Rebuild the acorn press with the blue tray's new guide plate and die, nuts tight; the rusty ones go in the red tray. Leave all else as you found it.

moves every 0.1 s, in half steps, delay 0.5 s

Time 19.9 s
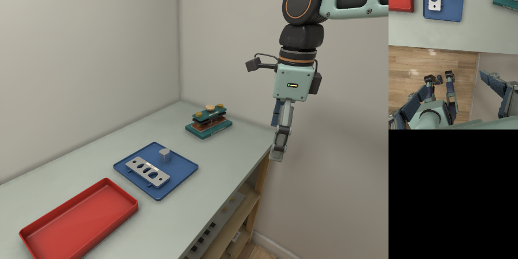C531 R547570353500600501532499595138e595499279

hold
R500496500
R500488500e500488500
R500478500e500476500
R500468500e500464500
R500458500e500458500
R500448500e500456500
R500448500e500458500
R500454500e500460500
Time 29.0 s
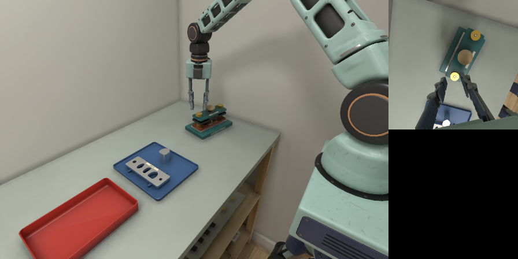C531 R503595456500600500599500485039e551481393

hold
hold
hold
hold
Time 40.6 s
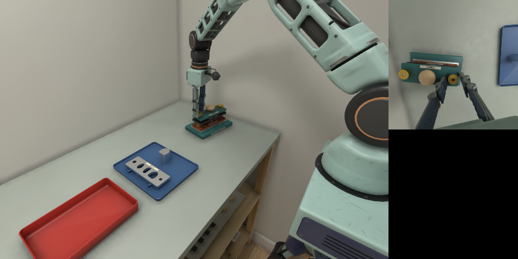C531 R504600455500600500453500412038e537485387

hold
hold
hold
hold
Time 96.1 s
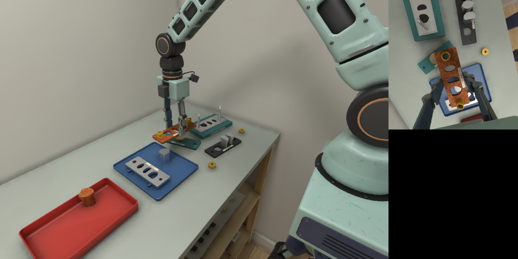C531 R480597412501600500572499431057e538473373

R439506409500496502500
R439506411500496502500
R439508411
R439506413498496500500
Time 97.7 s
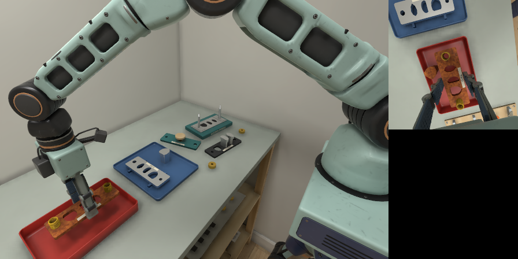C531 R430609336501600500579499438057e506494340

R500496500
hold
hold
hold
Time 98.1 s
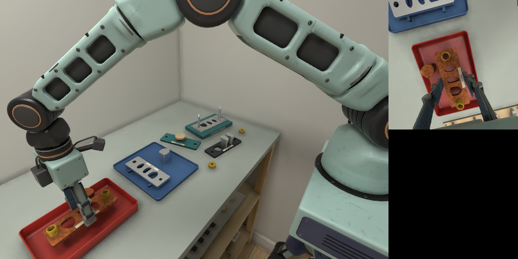C531 R429612336501600500579499439057e504497339

R500508500
R500520500
R500532500
R500532500
R500526498
R498514498
R500508500
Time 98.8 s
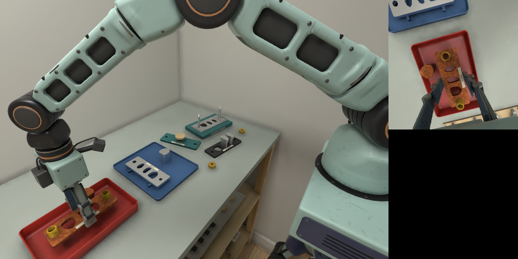C531 R429614336501600499579499439057e504498339

R502508500
hold
hold
R502506500500502496512
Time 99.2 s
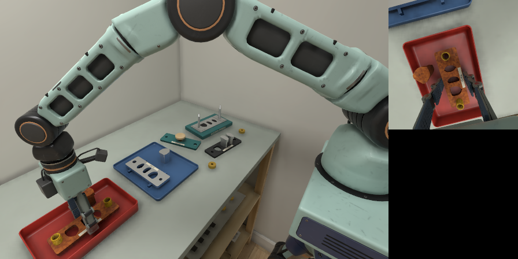C531 R429620335501600499579499439057e501502339

hold
R502506500500500498500
hold
hold
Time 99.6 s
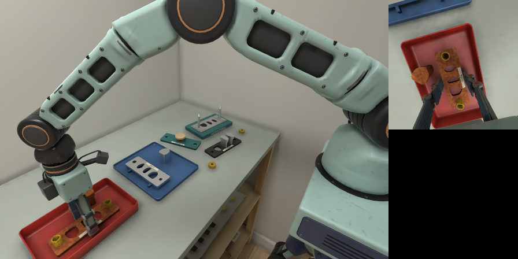C531 R429622335500600500579500439057e501503339

hold
R500488502
R502470502
R504444504
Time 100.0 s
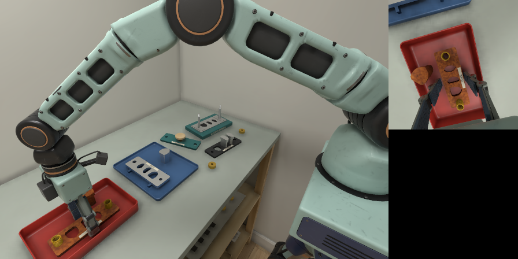C531 R429622335501600500579499438069e501503338

R509430511500496500500
R520436531500472500500e528454532
R535456552498446500500e531456550
R544476571498430500500e535462560
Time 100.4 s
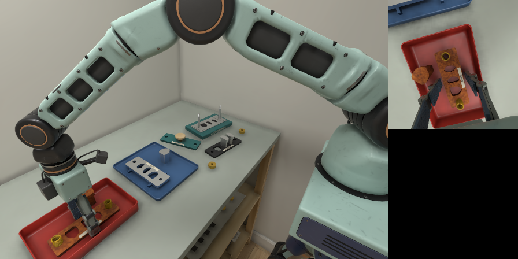C531 R429620336501600500579499438069e501503338

R552488579498422500500
R558496581498422498500
R558496583498420500500
R556496583498420500500
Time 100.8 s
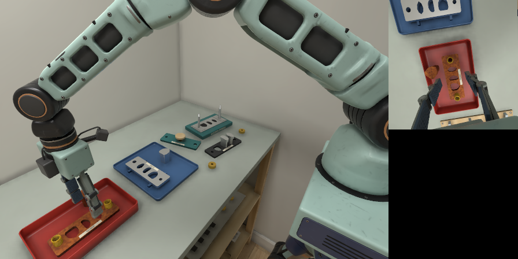C531 R432607340501600500587499450069e506494341

R556496581500420500500
R552500579500420500500
R550508573500424498500
R537524556500446498500
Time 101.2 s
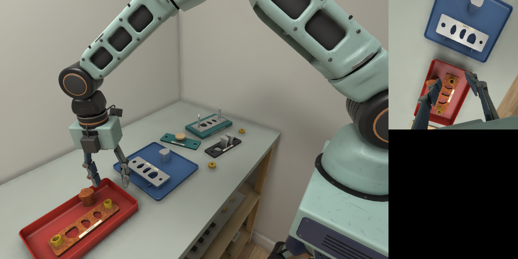C531 R443605357501600500600499506069e514486355

R526540537500466500500
R513542519500484500500e496522528
R506532506
R500516500
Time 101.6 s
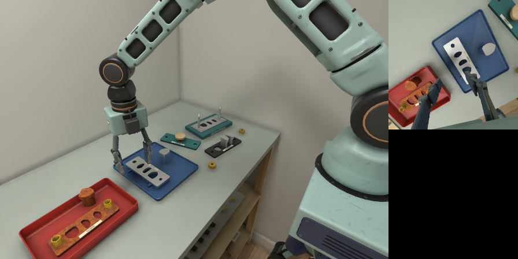C531 R455604375500600500579500561069e524482368

hold
hold
hold
hold
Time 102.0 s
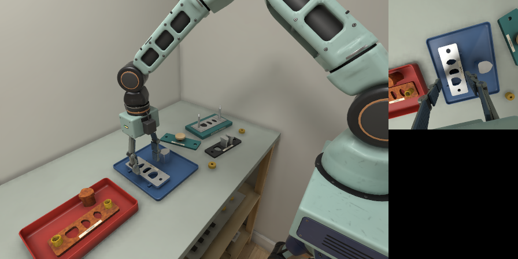C531 R460612382500600500563500578069e527484376

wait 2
R498504506
R495508512
R497510514
R497508510
R498504506
hold
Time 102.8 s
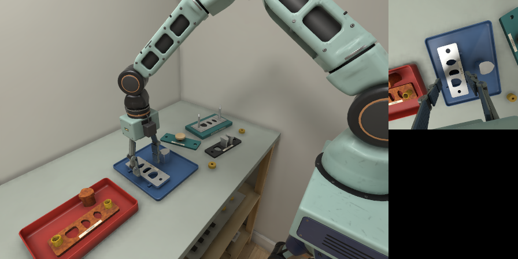C531 R460613382500600501563500577069e526486377

hold
hold
hold
hold
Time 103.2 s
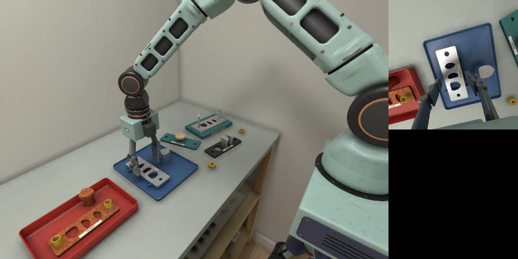C531 R459615385500600500563500577069e525487378

R498510500
R498520502
R498524502
R500522500
R500512500
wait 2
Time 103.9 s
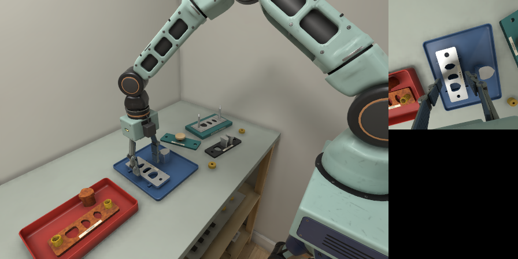C531 R459616385500600501563500577069e525488378

R500500500498500500479
hold
hold
hold
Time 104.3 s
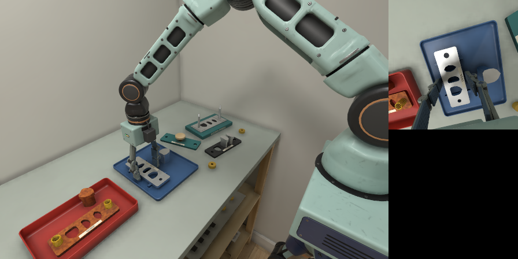C531 R459620385500600500563500577069e523491379

hold
hold
hold
hold
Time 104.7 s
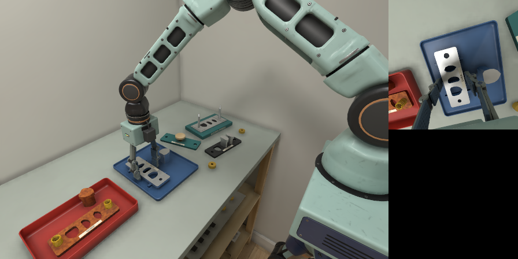C531 R459620385500600500563500577066e524491379

hold
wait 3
R500484500
R502466502
R507440510502504500500
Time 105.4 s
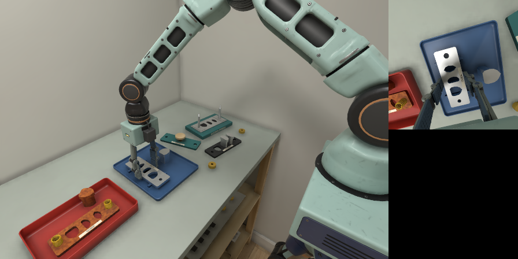C531 R459620385500600500563500577057e524491379

R517424523500512500500
R535432548500528500500
R552454571500546500500
R558470581500554500500
R558476581500552500500
R560478583500550498500e539488520
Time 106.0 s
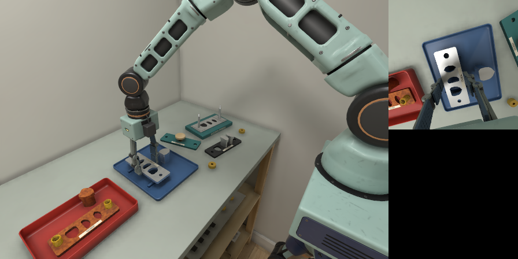C531 R459614386500600500564500577057e526487378

R562476583500550498500
R560476583500550500500
R560476581502550500500
R562478581502552498500
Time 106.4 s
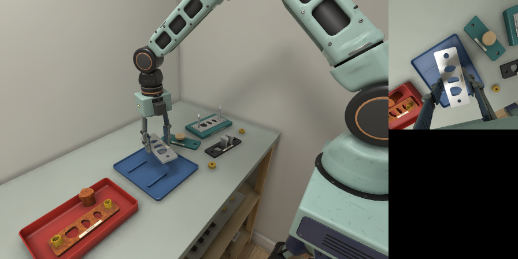C531 R469603400500600500584500554057e536479380

R558478581500550498500
R560476583500550500500
R560478581502550500500
R560478581502550498500e523508521
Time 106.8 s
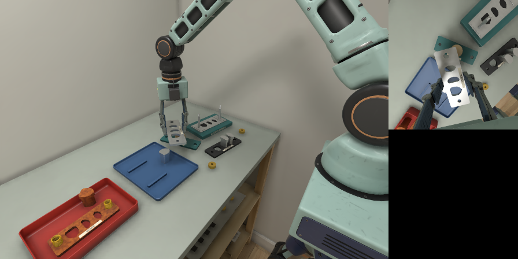C531 R482599418500600499598500519057e544477384

R560478583502552498500
R562478583500552500500
R558482579500550500500
R550506567502542498500
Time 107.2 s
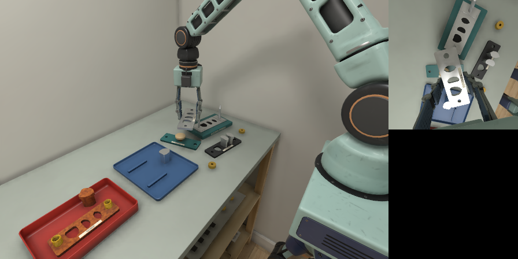C531 R495594437500600499598500479057e549476387

R535530550502530498500
R521536527502516500500
R508528508
R500514500
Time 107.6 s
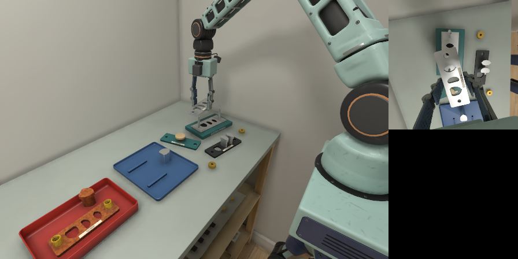C531 R508590455500600499583499444057e554479392

R498502498500500498500
hold
R500496498
hold
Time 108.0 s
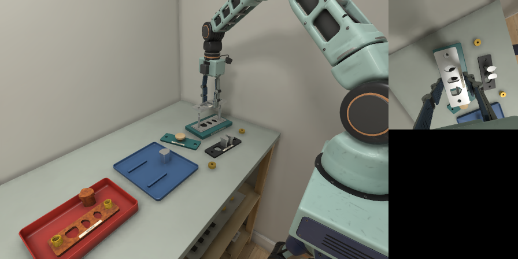C531 R517595466500600499566499425057e555485398

hold
R500500500500500502500
R502506500
R502514498502498502500
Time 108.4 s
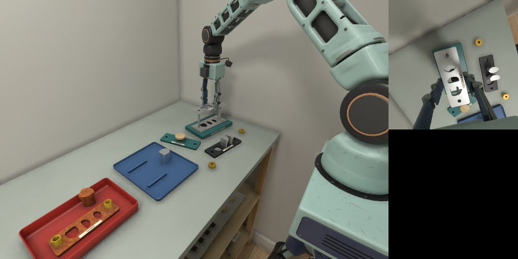C531 R517597466501600499566499425057e554486399

R500518498
R500518500500500500500
R500516500
R500516500
R500512498
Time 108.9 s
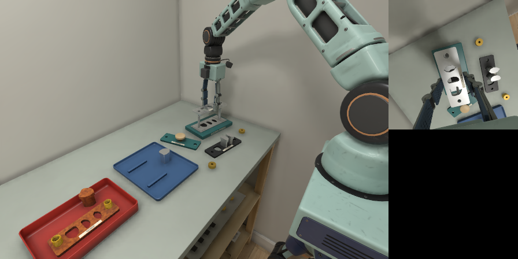C531 R517598466500600499566500425057e554486399

R500504500
hold
hold
hold
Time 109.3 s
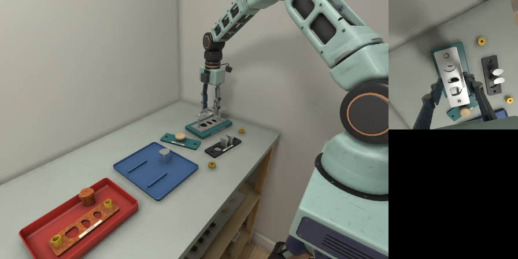C531 R517603466499600499567500425057e554488400

R502510498
R502524498
R500536500
R500540500
R500532500
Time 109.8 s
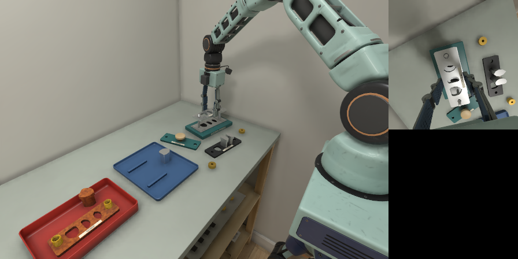C531 R517605466499600500567500425057e553489401

R500520500
R500510500
R500506498
R500502498
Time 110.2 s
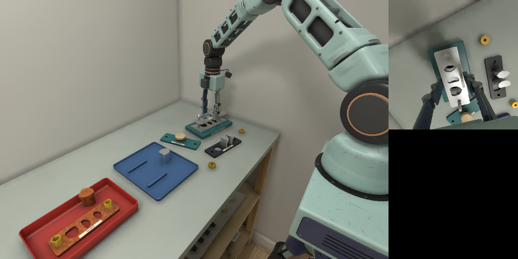C531 R517610466499600499566500425057e553491402

hold
hold
R500502500500500500512
hold
